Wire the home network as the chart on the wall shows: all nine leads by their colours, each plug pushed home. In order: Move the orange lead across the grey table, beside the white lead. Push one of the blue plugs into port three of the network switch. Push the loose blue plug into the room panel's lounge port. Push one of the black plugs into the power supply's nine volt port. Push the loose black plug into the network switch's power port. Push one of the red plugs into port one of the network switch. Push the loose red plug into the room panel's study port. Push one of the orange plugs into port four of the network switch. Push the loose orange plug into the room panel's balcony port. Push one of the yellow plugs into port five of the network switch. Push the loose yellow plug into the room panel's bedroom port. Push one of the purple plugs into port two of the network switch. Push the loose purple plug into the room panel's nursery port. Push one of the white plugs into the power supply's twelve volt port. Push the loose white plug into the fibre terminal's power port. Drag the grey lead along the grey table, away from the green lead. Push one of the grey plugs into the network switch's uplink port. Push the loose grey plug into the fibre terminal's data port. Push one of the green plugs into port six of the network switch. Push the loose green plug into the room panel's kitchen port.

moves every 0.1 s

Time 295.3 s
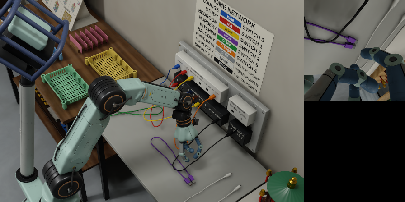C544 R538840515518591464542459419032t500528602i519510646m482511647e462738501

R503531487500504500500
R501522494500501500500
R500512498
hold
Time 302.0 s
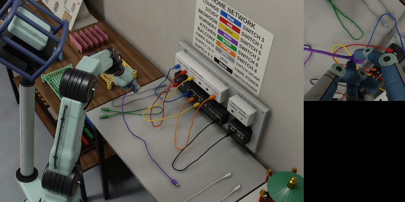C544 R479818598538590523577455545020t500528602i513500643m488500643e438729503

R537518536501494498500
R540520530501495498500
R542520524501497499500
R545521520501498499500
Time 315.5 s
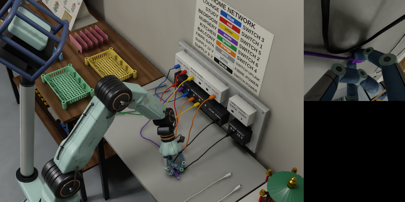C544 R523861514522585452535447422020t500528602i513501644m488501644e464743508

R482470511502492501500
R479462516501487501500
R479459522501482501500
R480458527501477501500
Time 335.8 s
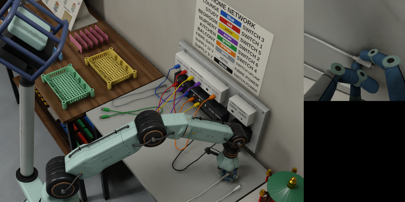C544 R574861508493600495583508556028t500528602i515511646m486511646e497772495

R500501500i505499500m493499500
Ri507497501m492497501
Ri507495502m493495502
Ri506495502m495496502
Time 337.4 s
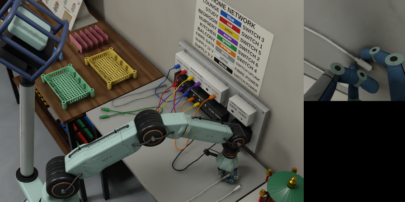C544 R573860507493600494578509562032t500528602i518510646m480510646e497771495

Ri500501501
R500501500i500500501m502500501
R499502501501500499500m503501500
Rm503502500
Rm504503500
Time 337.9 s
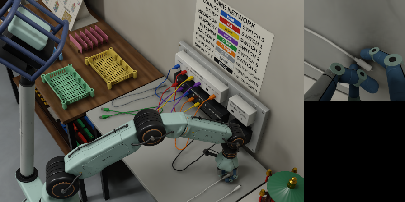C544 R573860507494600495578508562030t500528602i518510646m482510647e496771495

R500502500
Rm501502500
Ri502501502m498501501
Rm495500501
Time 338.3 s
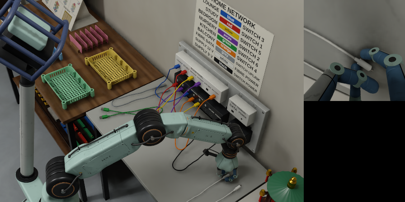C544 R573861507494600495578508562029t500529602i517510646m485511646e496771495

Ri503501502m493499501
hold
Ri483490493m517490494
Ri479488488m520490493
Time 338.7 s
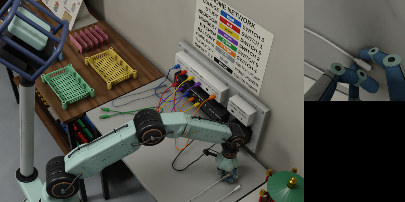C544 R573860507494600495578508562031t500528602i517510647m480510647e496771495

Rm518491494
Ri489494493m508496496
Ri490498494m507500497
Ri490500495
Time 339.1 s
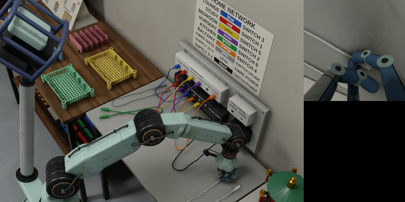C544 R573861507494600495578508562013t500528602i507500642m492501643e497771495

hold
hold
hold
hold
Ri483493485m517493487
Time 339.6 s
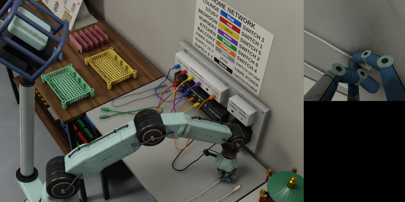C544 R573861507494600495578508562013t500528602i506501642m491502644e497771495

Ri482492485
hold
Ri482497488m514498492
Rm514500493
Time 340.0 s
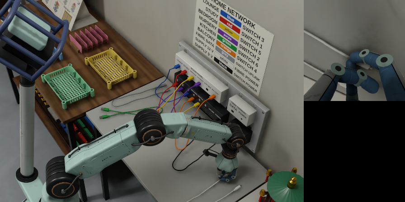C544 R573861507494600495578508562013t500528602i506497640m493497640e497771495

hold
hold
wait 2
R501500500497500504500
R501499501495500507500
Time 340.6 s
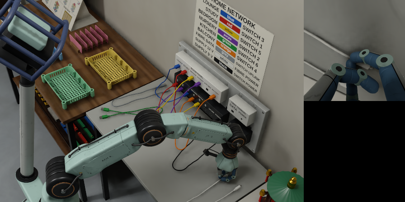C544 R573861507492599493578511561013t500528602i506497640m493497640e498773495

R502500502494500507500
R501500501494500507500
hold
R501500500
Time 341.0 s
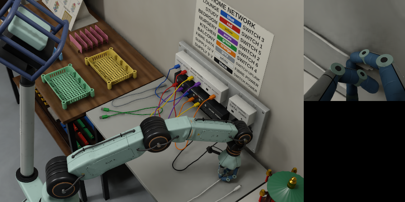C544 R573861508482597486577523560013t500528602i506497640m493497640e502783497

hold
hold
R495489497502500498500
R489476494504500495500
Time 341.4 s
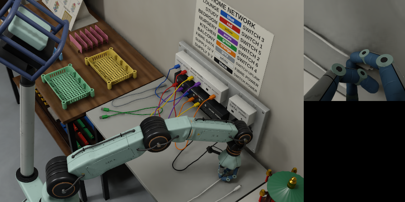C544 R573859507483598487577521560013t500528602i506497640m493498640e500780496

R482464492505500493500
R478459493506500492500
R476455493507500492500
R474453493507500492500
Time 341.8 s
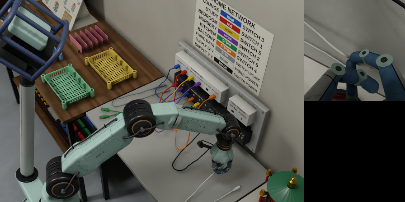C544 R564842504495600496578506562013t500528602i506497640m493498640e485755492

R472454495506500492500
R471455497506500493500
R471456499506500494500
R470457500505501494500
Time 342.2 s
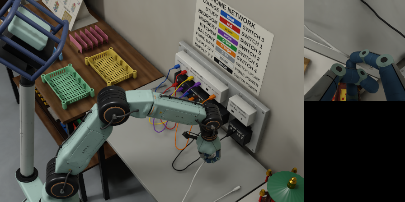C544 R551822503508600506578491562013t500528602i506497640m493498640e464736488

R469458501505501494500
R468457503505500494500
R467458504504500495500
R466459505504501496500
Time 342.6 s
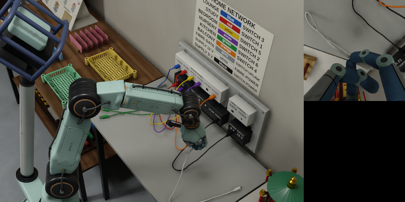C544 R537804504517598512577479560013t500528602i506497640m493498640e443726485

R465460507504501496500
R464460508504500496500
R464462509504500496500
R464463511503501497500
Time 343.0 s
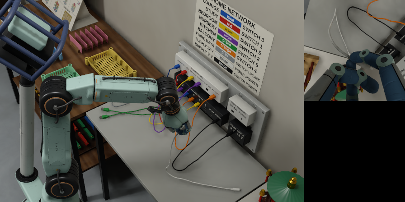C544 R522787508525595518576469558013t500528602i506497640m493497640e422723482

R463463513503501497500
R463464514503501497500
R464466516502501498500
R466469519502500498500
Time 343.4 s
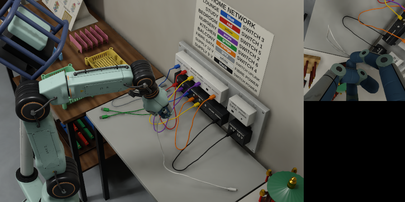C544 R506771514530593521575464555013t500528602i506497640m493498640e406723476

R481484522501500499500
R499502523500501501500
R520521516499501503500
R533532507498501503500
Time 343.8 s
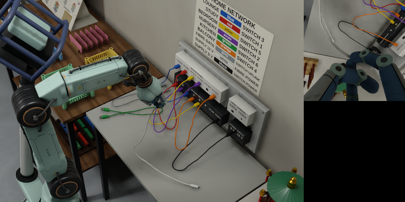C544 R504771522529593520576464554013t500528602i506497640m493497640e409722473

R537537502498500504500
R538538500498500504500
R538538499497500503500
R537538499497500503500
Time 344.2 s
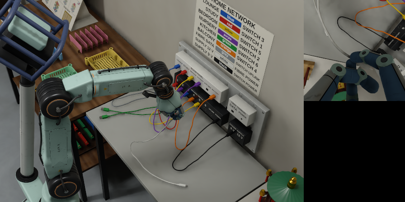C544 R521787523524596517578471555013t500528602i506497640m493497640e426723481

R537538499497501503500
R538538499497501503500
R538537500497500503500
R538537500498500503500
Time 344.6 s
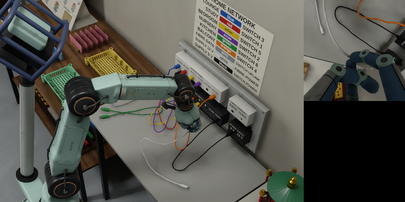C544 R535802522519597513580477556013t500528602i506497640m493497640e446728488

R537537501498501503500
R538537502497501503500
R539536504497500503500
R538535506498500502500
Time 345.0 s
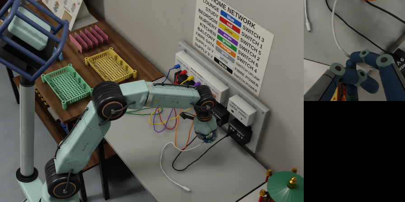C544 R554820523512599508581485556013t500528602i506497640m493497640e466739494

R539534509498500502500
R540532511498500502500
R538529514
R533524516500501500500
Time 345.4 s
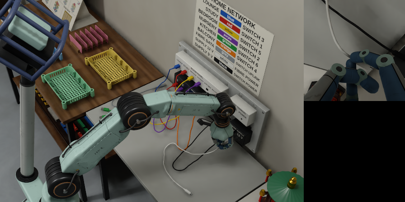C544 R571834528509599505582490556013t500528602i506497640m493497640e485756499

R526517515
R519511512
R510505506500500499500
hold
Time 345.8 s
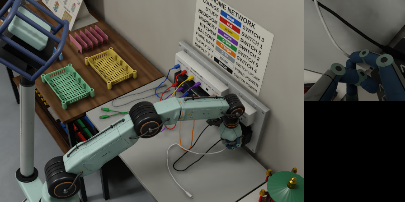C544 R580839533508600505582490556013t500528602i506497640m493497640e493769502

hold
hold
R500500500
hold
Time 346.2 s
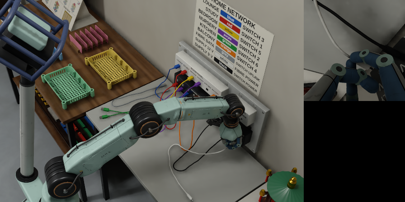C544 R580839533509599505582490556013t500528602i506497640m493497640e493769502

hold
hold
hold
hold
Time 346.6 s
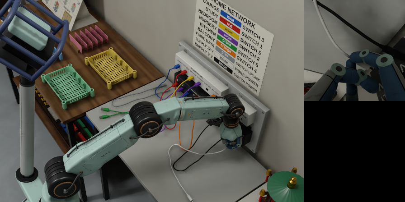C544 R580839533509599505582490556013t500528602i506497640m493497640e493769502

hold
hold
R504500503500501499500
R506501505501502499500
